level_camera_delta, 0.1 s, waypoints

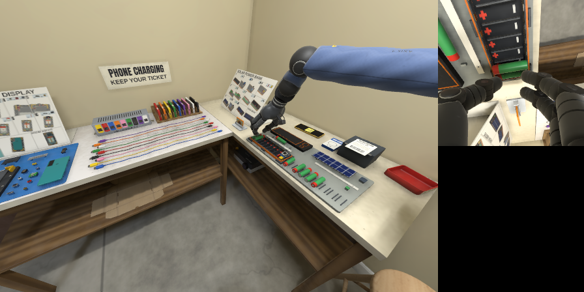R 218 403 672, -19 93 32, -95 -9 -29, 29, tips 0 -26 175, 15 26 177, -15 27 177. Camera 475, 0 60 80, 100 0 0

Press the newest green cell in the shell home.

R500502500500500500499t500502499i500498499m500498499
